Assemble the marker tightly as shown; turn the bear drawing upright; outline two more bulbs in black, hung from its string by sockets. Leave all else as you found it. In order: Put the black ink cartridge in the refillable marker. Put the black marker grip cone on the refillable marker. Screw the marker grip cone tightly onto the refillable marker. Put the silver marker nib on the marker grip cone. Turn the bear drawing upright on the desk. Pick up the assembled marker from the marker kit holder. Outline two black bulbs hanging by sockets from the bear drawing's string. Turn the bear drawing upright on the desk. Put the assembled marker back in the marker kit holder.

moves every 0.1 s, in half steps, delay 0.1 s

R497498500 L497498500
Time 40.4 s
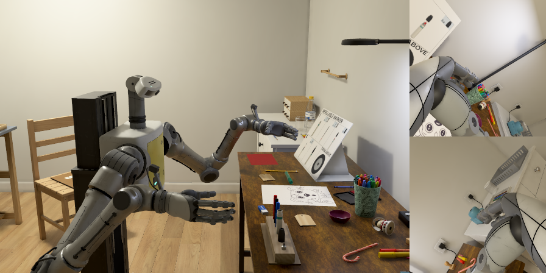C514 R509613507593505536536502407104t509490633i525612635m507613635r489613631e389669503 L581603668501502400400490499104t509510633i525388635m507387635r489387631e503669741

R499496502 L499496502
R499488502e503490500 L499488502e501488498
R499476502e502478501 L499476502e501478498
R497464500e499464502 L497464500e498464499
R497454500e501456498 L497454500e500456500
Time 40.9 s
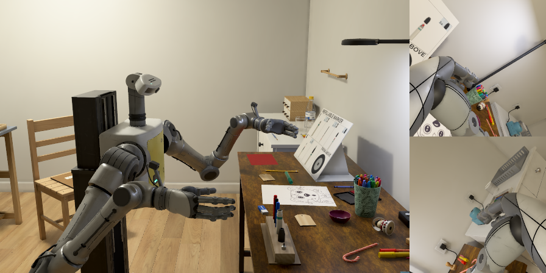C514 R509610507593505536536502407104t509490633i525612635m507613635r489613631e389666502 L581599668501502400400490499104t509510633i525388635m507387635r489387631e503666741

R497444500e505450494 L497444500e504450501
R499442502e507448490 L499442502e507448500
R499446502e506450492 L499448502e504450501
R497452500e502454497 L499452502e502454501
R497458500e499458502 L497458500e500458500
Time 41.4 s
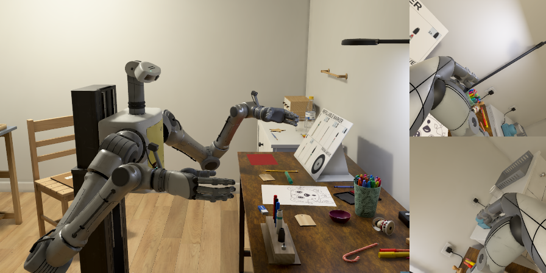C514 R509597507593505536536502407104t509490633i525612635m507613635r489613631e390654501 L581586668501502400400490499104t509510633i525388635m507387635r489387631e504654742

R497458500e502458501 L497456500e500458500
R500458500e502460501 L497458500e498458499
R499456502e502458501 L499456502e501458498
R497454500e501456498 L499454502e501456498
R497456500e500456500 L497456500e501458498
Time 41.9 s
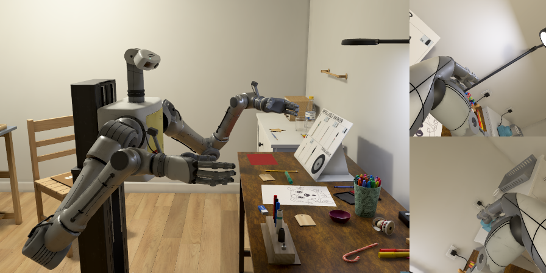C514 R509586507593505536536502407104t509490633i525612635m507613635r489613631e390643501 L581575668501502400400490499104t509510633i525388635m507387635r489387631e504643742

R497456500e500458500 L497456500e500458500
R497456500e503458500 L497456500e500458500
R497456500e503458500 L499456502e500458500
R499456502e503458500 L499456502e501458498
R499456502e502458501 L499456502e500458500
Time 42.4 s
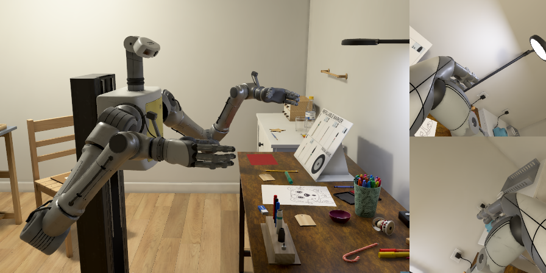C514 R509575507593505536536502407104t509490633i525612635m507613635r489613631e390632501 L581564668501502400400490499104t509510633i525388635m507387635r489387631e504632742

R499454502e501456498 L497454500e500456500
R497454500e500456500 L497456500e500456500
R497460500e498460503 L497460500e497460498
R497470500e494468511 L497470500e492468497
R497482500e497480508 L497482500e495480496
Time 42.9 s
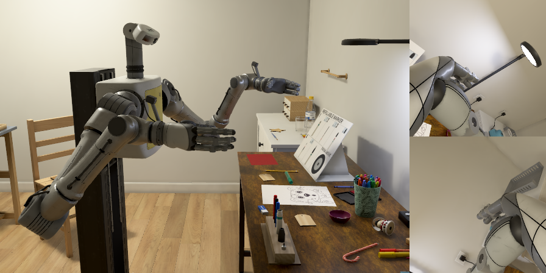C514 R509564507593505536536502407104t509490633i525612635m507613635r489613631e390621502 L581554668501502400400490499104t509510633i525388635m507387635r489387631e503621742

Re500492503
R499498502 L499498502
hold
hold
hold
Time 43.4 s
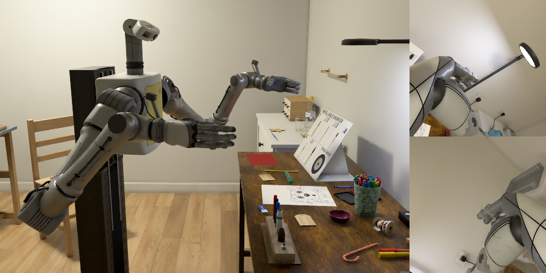C514 R509563507593505536536502407104t509490633i525612635m507613635r489613631e389618503 L581553668501502400400490499104t509510633i525388635m507387635r489387631e503619741

B500497501
B501488504
B503474509
B505460514
B506449518
B506441521
